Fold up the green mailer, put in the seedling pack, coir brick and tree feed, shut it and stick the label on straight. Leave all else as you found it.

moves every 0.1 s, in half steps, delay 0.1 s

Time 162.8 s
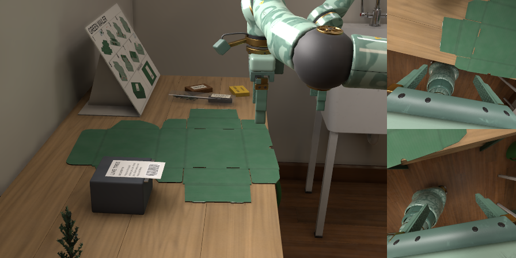C523 R584628600500600501506499600110e630532638 L533603516499600500506500600110e548555446

hold
R502494499 L502492499e503480500
R502480499e499472496 L503478500e510442500
R503462500e501452492 L503462500e517418502
R503450500501500502500e505444491 L503450498501500502500e520416502
R503456500e503452495 L502454499e518432504
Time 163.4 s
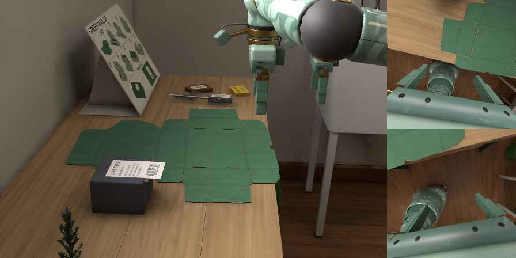C523 R584622600500600501506499600110e630526636 L533597516499600500506500600110e550544446

R500462500e502460499 L500462500500500500500e517446505
R498464501e500462500 L500466500e515450506
R500462500e499460498 L500464500e515450506
R502466499e496460498 L500466500e512454506
R500478500e489468499 L500478500e509464505
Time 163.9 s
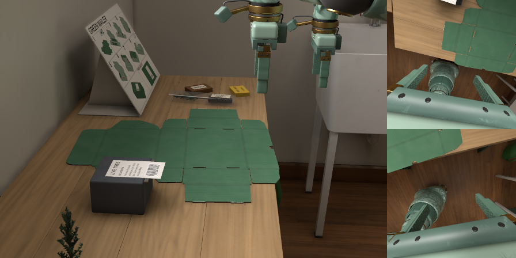C523 R584611600499600501506499600110e630514635 L533586516499600500506500600110e554528447

R500492500499500498500e489486499 L500494500e505482503
Re496494498
R500500500
L502496499500500500500
hold
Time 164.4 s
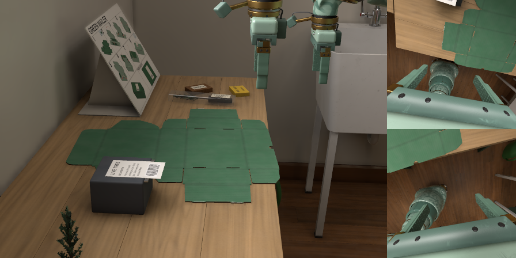C523 R584609600500600501506499600110e629510635 L532585516499600500506500600110e556523448

R502498499
R500498497498504501500
R500498490494512502500
R499498483488520501500e508504504
R497498474483528501500e508504504 L500498500
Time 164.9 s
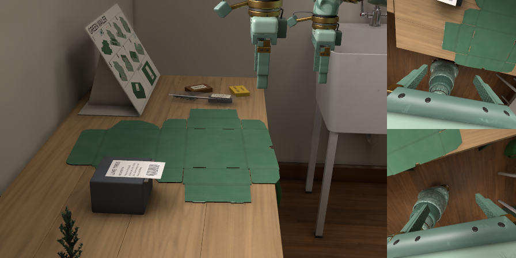C523 R584609599499600497513503599110e630511635 L533585516499600500506500600110e556523448

R494496467476536501500e514508504
R489492460470544501500e519512508
R483486455466554502500e522516508
R478480449460562498500e523520510
R470474445453570496500e526522510
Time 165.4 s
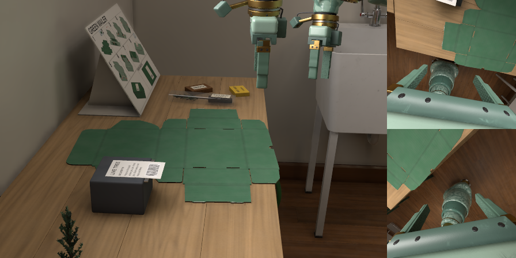C523 R580607588492596472552528581110e634513637 L533585516499600500506500600110e556523448

R458466447447576494500e526528510
R449458448441580490500e524532511
R440450453435586485500e521536511
R430442463428590480500e519540511
R423438477419592475500e516544510
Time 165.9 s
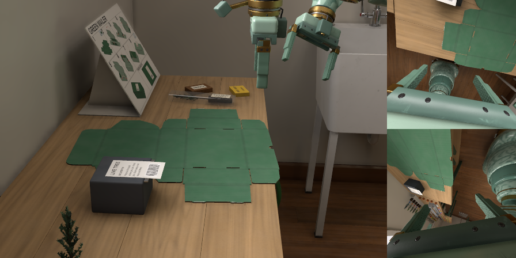C523 R567596575465573441590543500110e640521640 L533585516499600500506500600110e556523448

R418436493413592470500e513544510
R417440507409590465500e507546509
R418448521405588460500e505550509
R420460535400586457500
R427474542397584453500
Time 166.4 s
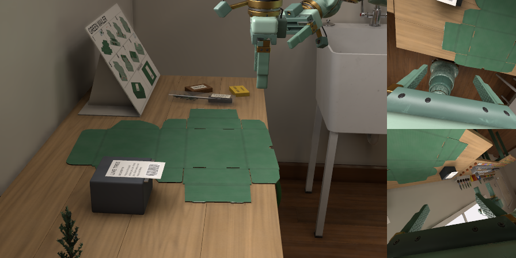C523 R544580577428537441552474419110e642533642 L532585516499600500506500600110e556523448

R435492546395582448500
R445514546396578445500
R458532541398574445500
R471546531403572444500
R483558521409570442500e462530497
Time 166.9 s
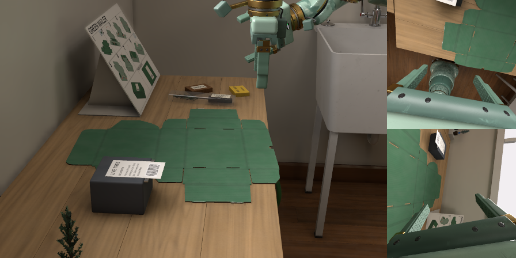C523 R529583589411535472470407478110e637545643 L532585516499600500506500600110e556523448

R498566507417568440500e459520497
R511572494421568438500e454518493
R523572484431564438500e457514493
R534562478445560439500e457508493
R543554474453556440500e454502490
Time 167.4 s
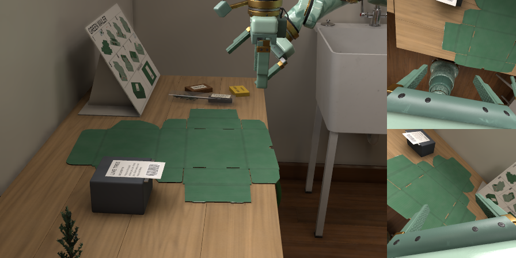C523 R531602589428568487443453568110e626551641 L532585516499600500506500600110e556523448

R549546472463552443500e457498491
R553538474472548445500e459496489
R555528477480544449500e460492488
R555520480487540454500e463486488
R553512484492534458500
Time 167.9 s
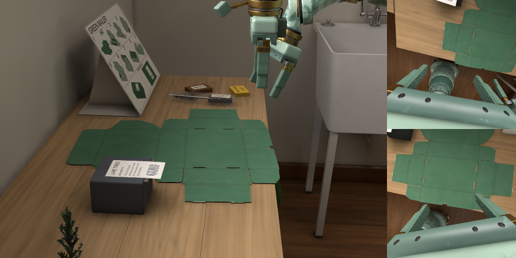C523 R545613582464593490472500596110e615551639 L532585516499600500506500600110e556523448

R549506487496530462500
R544502491500528467500
R538498493502522473500e478486492
R532496495503518478500e482484494
R523494497504514482500e481488492
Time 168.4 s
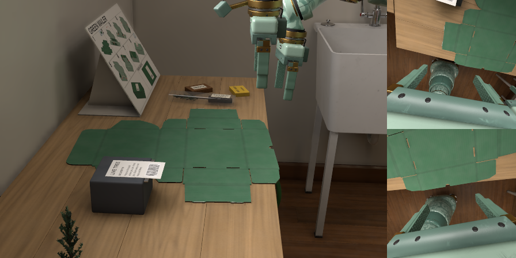C523 R557614579491599494499506600110e608548636 L532585516499600500506500600110e556523448

R519496498503510488500
R512498499502506493500
hold
hold
hold
hold
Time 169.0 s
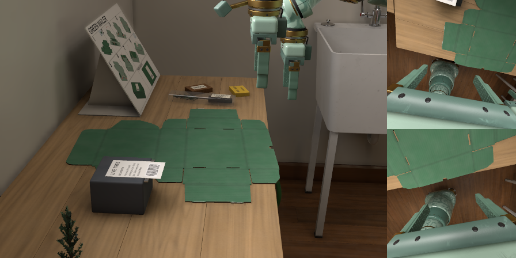C523 R560613579499600496507504600110e606546635 L533585516499600500506500600110e556523448

B503495501
B507486502
R500500503499500498500 B511477503
B514469503
B517462504
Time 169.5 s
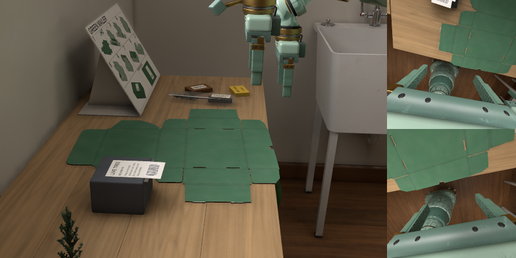C523 R557613585500600496506504600110e602546641 L529585522499600500506500600110e554523453

B521456505
B523451506
B524449507
B525448507
B525448506
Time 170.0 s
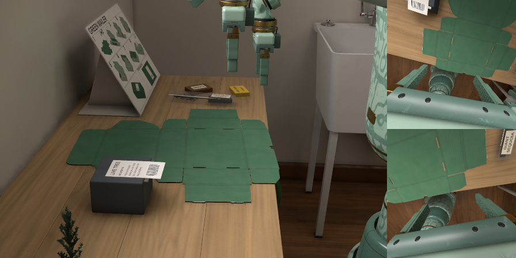C523 R544613610500600496504504600110e590546665 L518585547499600500504500600110e545523476

B524449506
B522453505
B519459505
B516466504
B513473503
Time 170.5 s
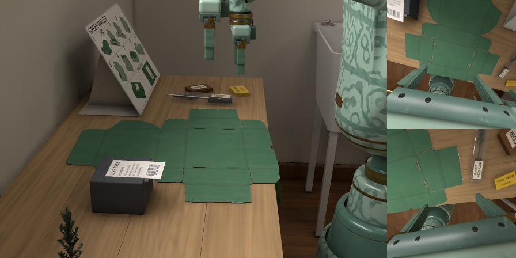C523 R531614634500600495502505600110e575546691 L507585571499600499501501600110e534523501

B509481502
B505489502
hold
hold
hold
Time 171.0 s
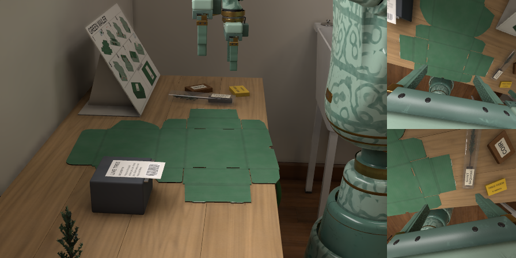C523 R528613641500600496501504600110e570546700 L503585577499600499501501600110e531523510

hold
hold
E509502
E533507
E565514
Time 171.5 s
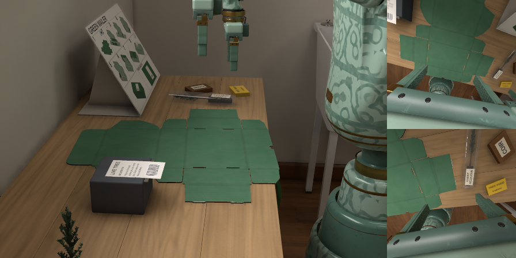C523 R528613640500600496501504600110e570546700 L504585576499600500501500600110e531523510

E593520
E606523
E597521
E570515
hold
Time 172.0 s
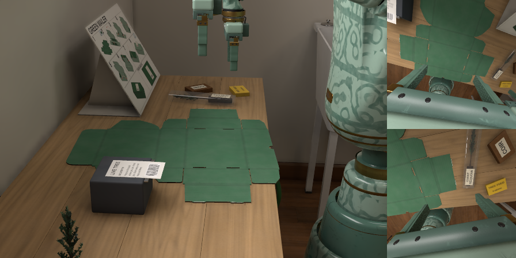C523 R528613640500600496501504600110e570546700 L504585576499600500501500600110e531523510

hold
hold
hold
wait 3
L498504494
L486522478504500500500
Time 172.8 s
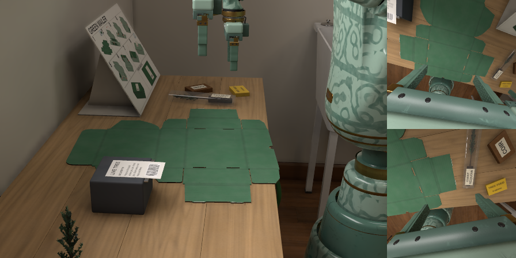C523 R528613640500600496501504600110e570546700 L504585576499600500501500600110e531523510

L467554449508500498500
L453590415508500498500e495580422
L452620385508500500500e504602402
L466636367e520604396
L486634362e532594403
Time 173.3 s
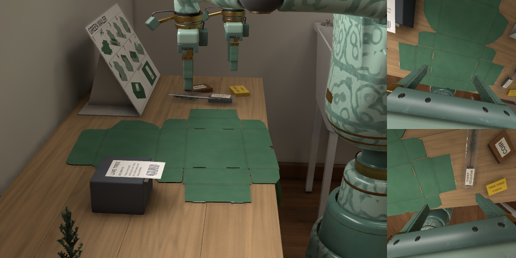C523 R528613640500600496501504600110e570546700 L494604558500600505501495600110e530540493

L502612380498500500500e537574421
L509576416496500500500
L505536460
L502508490
hold
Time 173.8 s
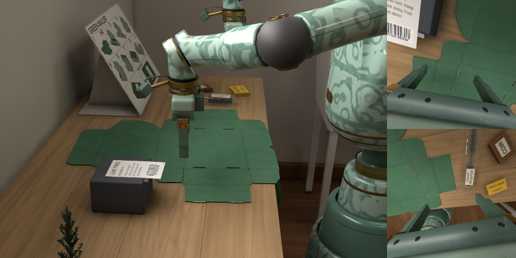C523 R528613640500600496501504600110e570546700 L493630532501600504501496600110e538557476

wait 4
L502498500
L502498500
hold
hold
R474518482500500500496 L486524502500502500488
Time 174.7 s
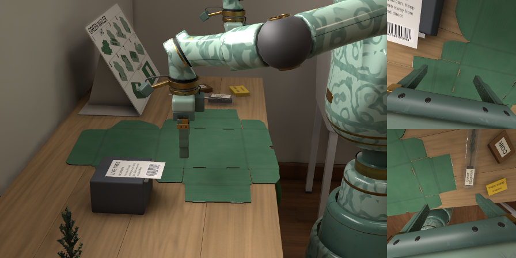C523 R528613640500600496501504600110e570546700 L493629532500600504501496600110e538556475

R447538465500500500492 L470550502500502502475
R437544459 L460562501
R437544457500500502488 L464558501
R439542459500500502500 L482534500
R439542459500500502495 L496510500
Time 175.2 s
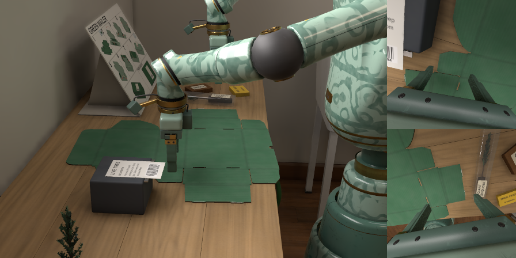C523 R515623632501600496501504600098e557551690 L486641532500600504502496600085e536564483

R437544457
R437544457500500502496
R437542459
R437542459500500502496
R437542459
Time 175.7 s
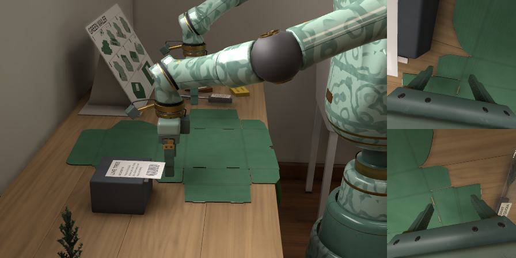C523 R498635621501600496501504600089e544559674 L485643532500600504502496600085e536565484

R443540461
R466524475
hold
hold
hold
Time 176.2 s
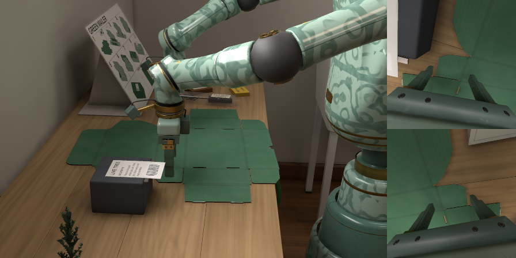C523 R487643614501600496501504600085e538565660 L485643532500600504502496600085e536565484

R498518506 L500518498
R498536510 L500534494
R500530508 L500530496
R500516502 L500516498
R502510500 L502510500
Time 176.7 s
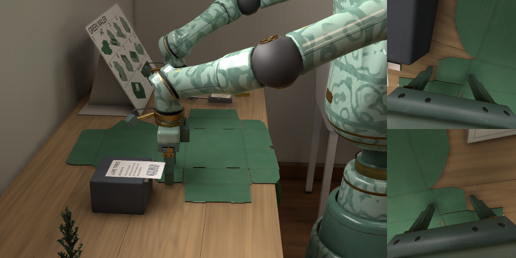C523 R486648615500600496501504600085e539568659 L485648531500600504502496600085e537568485

R502508500 L502510500
R500506500
L502510500
R500506500
hold
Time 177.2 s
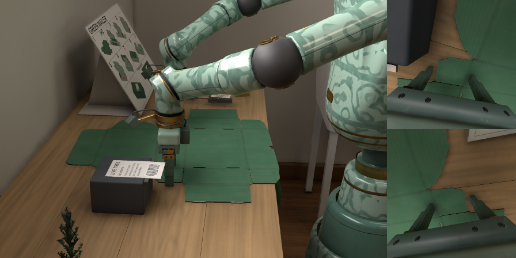C523 R486649615500600497501503600085e539568658 L485649531499600503502497600085e537568486

hold
R500506494 L502506506
R500506488 L502504512
R500506480 L502504518
R500506480 L502504522
R500506486
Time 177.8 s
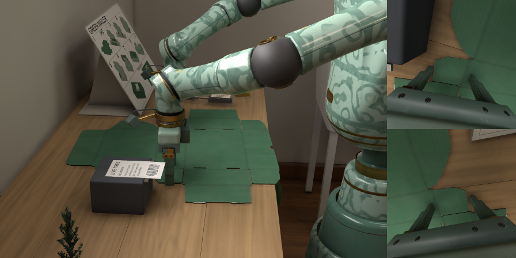C523 R486649613500600497501503600084e538569657 L485649533499600502502498600086e536568487

R500506492498500500500
hold
hold
R500500494506500500500 L500500508494500500500
R500496492514500500500 L500494508486500500500
R500494492518500500500 L500492508482502500500
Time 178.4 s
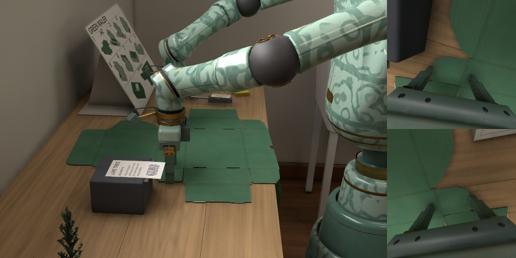C523 R486649613500600501502499600085e538568656 L485648533499600498502502600086e536568488

R502494492520500500500 L502494510480502500500
R502492492526498500500 L502492510476502498500
R502490490526498500497 L502490512476500498497
R500486488508498500500 L502486512492502500500
R500482488488498500495e498484516 L502480514512502500495
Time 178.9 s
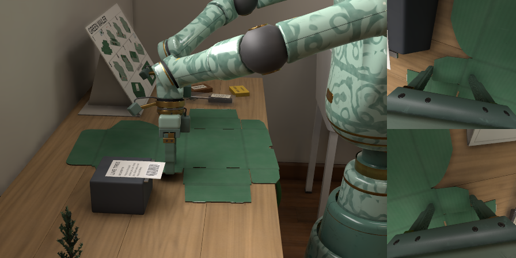C523 R486646612500597523502477597086e534565646 L485645534500597477501523597085e532565498

R502476488480500500500 L500474514522500500500
R504472486476500500484 L502472516524500500488
R502464482470498500500 L502464520530500500500
R503460466462498499487 L503460532538502499488
R503462462458500499500 L503462534542500499500
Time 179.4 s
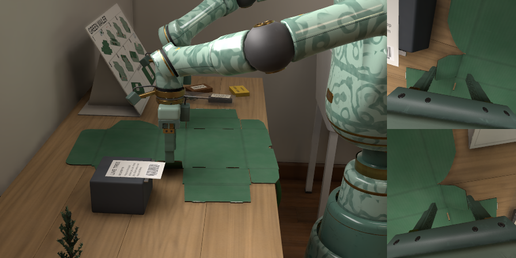C523 R486638611499600503502497600064e535561655 L485637536499600496502504600064e533562490

R503472458458500499492 L503472540542500497492
R503480458460500499500 L503478542538500497500
R501490456464500499496 L503488544536500497496
R501498456468500499500 L503496542532500499500
R501508456474500498500 L503506542526500500500
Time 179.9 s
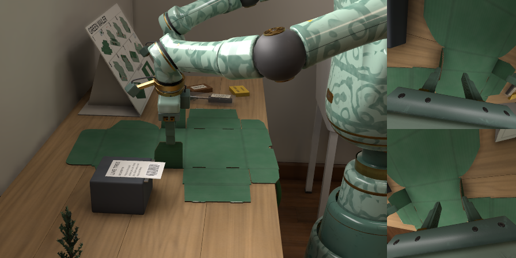C523 R486630600499595470501530595050e539562663 L485629547500595530502470595051e537563481

R501526456480500500500 L503524544520500498500
R503544460486500500500 L503542542514500498500
R502550470 L500550530e502526524
R502550484 L502550514
R502546498 L504546500
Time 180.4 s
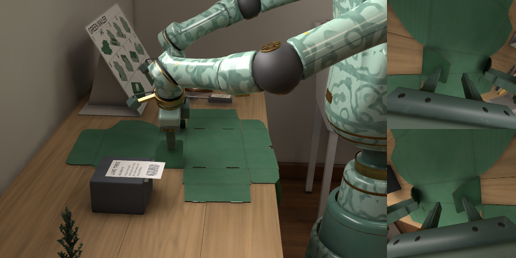C523 R486639590499591458501542591050e539570659 L485638556501591542502458591051e537571486

R500538506 L502538494
R500522506 L500522494
R500508502 L500508498
hold
hold
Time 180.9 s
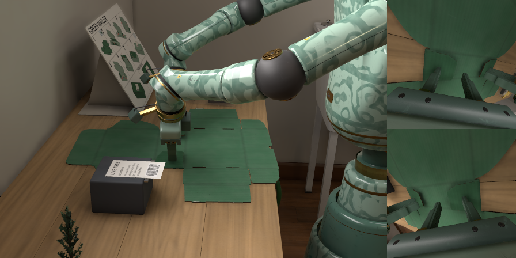C523 R486645590499591458501542591049e540575656 L486644556500591542502458591050e539575488

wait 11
R500500506502500500507 L500498496498500500506
R500474526510500500500 L500470476490500500500
R503446550518500500505 L499442452482500500505
R507430554520500500500 L505430446480500500500
R515438558522500500514 L513438442478500500514
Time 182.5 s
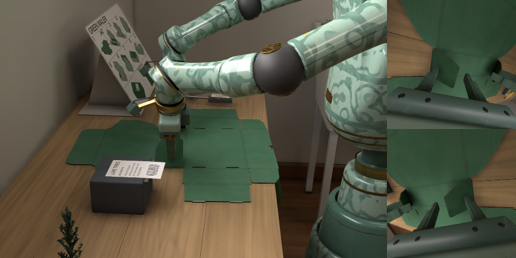C523 R486639596499593464501536593061e540570660 L485638550500594535502465593061e538570484

R525454560522500498500 L523454440478500498500
R535470563522500498517 L535468437480500498517
R547482565520500500500e519464548 L545482433480500500500
R555492565520500500517 L553492433480500500517
R557504565520500498500 L557506435480502498500
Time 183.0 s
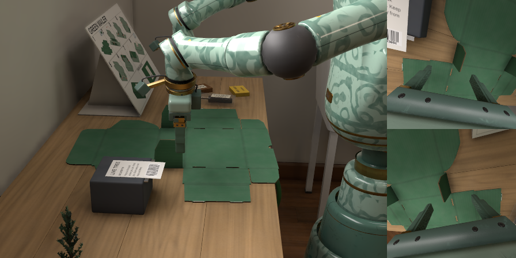C523 R494628612499599483502517599092e543558672 L493627534499599517502483599092e540559472

R557516563518498498500 L555518437480500498500
R555530555512498498500 L553528443488500498500
R553540549 L551538449
R549550545 L547550455498500500500
R541556539 L541554461
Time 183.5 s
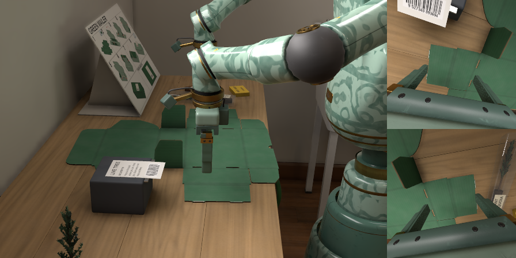C523 R509634628500600496501504600109e552558684 L507633517500600504502496600109e549558460

R524536522 L526536478
R510512506 L508512492
hold
hold
R498522500 L500522506
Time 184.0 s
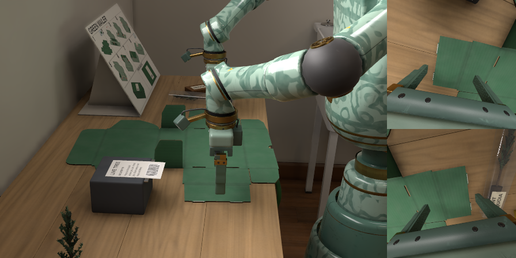C523 R514642633500600496501504600109e556561688 L513641512500600504502496600109e554562456

R496544500 L498544510
R496542500 L498540506
R498524496 L500524504
R502508492 L502510508
R502508486 L502504512
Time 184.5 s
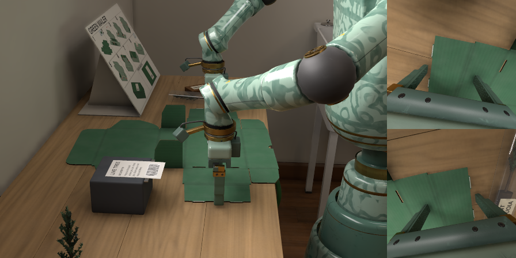C523 R514649633500600497501503600109e555565685 L512649513500600503502497600109e553566458

R502506482 L502502516
R502506480496500500500 L500502516
L500502512
L500502508
R502506492
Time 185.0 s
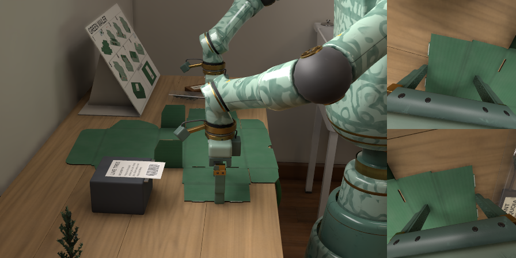C523 R514649631500600498502502600110e554565684 L512649515499600502502498600110e551566460

hold
hold
R502500492504500500500 L502498508498500500500e488492508
R502496492510500500500 L500494510490500500500e480490518
R502494490514500500500 L502492510486500498500
R502492490516500500500 L500492510484500500500
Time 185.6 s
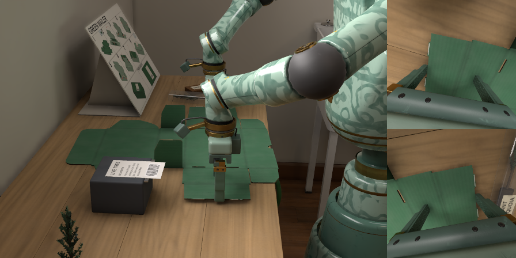C523 R514648631500600504502496600110e553565683 L512648515499600496501504600110e549565462

R500492490518498500500 L500492510482502500500
R500488488518498500490 L500488512482502500490
R500474486502498500500 L500474514500502500500
R502460484480498500480 L500460516520502500483
R504450474466498501500 L502450526534502499500
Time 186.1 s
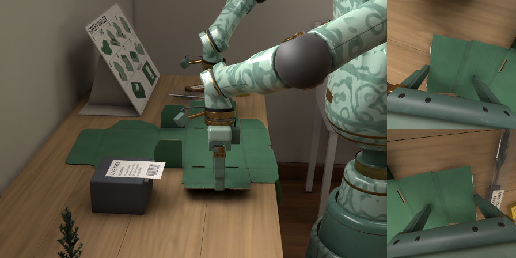C523 R513643631500599516502484599095e548562678 L512643515499599485501515599095e544562467

R503452464460498499492 L503450536540502499491
R503458460462500499500 L503456538538500499500
R503468456466500499500 L503466544534500497500
R503478452472500498500 L503476546528500498500
R503486452478500498500 L503486548520500500500
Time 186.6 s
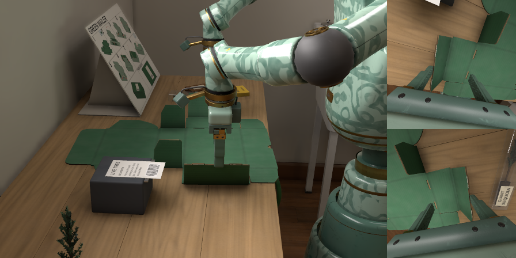C523 R513631623499599487501513599086e554558686 L512631524500599513502487599086e550558458

R503496450 L503496548512500500500
R503506456 L503504544
R504508472 L502506528
R506504492 L504504510
R518488506502500500500 L516488494498500500500
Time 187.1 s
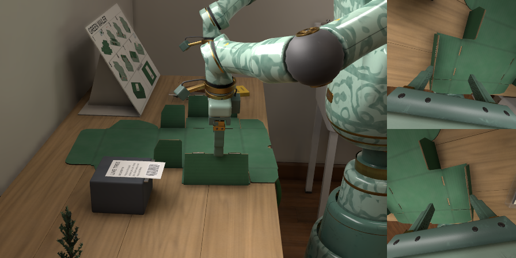C523 R513629614499598481501519598085e551559683 L512629533499598519502481598085e548559461

R534474513508500500500 L534474485492500498500
R556490509512502500500 L556488487488500500500
R576520501514500500500 L576518495486500500500
R580538497516500498500 L580538499484500498500
R576546499514500498500 L576546501486500500500
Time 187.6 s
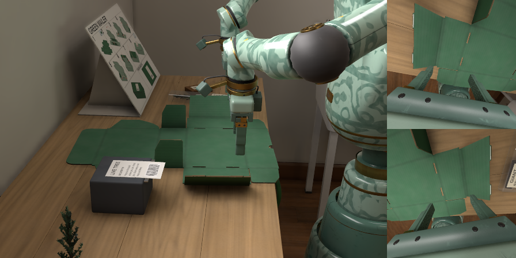C523 R527630615499600491501509600085e553557685 L526629531500600509502491600085e549557459

R568554499508500500500 L570554501492500500500
R558556497 L560556501
R536536497 L536536501
R512512500
L500500500
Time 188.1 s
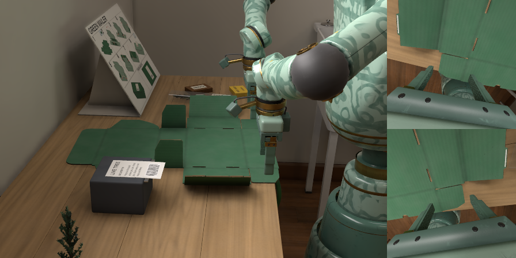C523 R541642615500600496502504600085e554565684 L541641531499600504502496600085e550565461

R500500500
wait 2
L500500500
L500502498
hold
L500500500
